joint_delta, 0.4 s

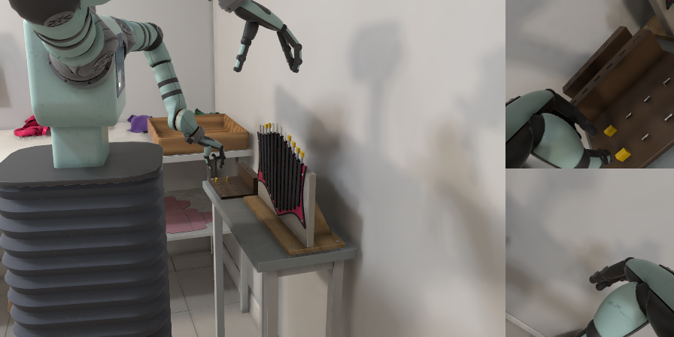R joints 132 113 -107 133 -114 85 -159, 359 -334 483, 0 0 -100, 100 0 0, 81, tips 13 -10 103, 18 89 104, 3 90 105. L joints 49 88 -113 106 -21 -39 153, 325 481 58, 9 1 -100, -98 -20 -9, 11, tips 12 -23 105, 13 -55 105, 5 -37 62. Torso joints 363. Base. Camera 201 -1249 581, 14 95 -29, 99 -15 0

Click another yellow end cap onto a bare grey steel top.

R500500500500500500500500t500500500 L481479509480495489512500t500500500i500501500m500500500 B500500500
